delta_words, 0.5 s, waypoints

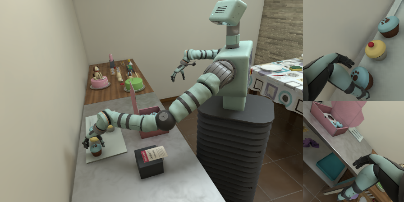R 162 561 1371, 0 100 -1, -96 0 -28, 76, tips 12 -5 105, 18 83 105, 4 83 105. L -354 649 769, 0 100 0, 100 0 -3, 73, tips 12 4 104, 18 -82 106, 3 -82 106. Base. Camera 713, -4 47 88, 100 9 0

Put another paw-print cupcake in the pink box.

R tipaway 0 close 1t500500500i500500500m500500500 L down 18 tipaway 0 close 1t500500500i500500500m500500500 B500500500
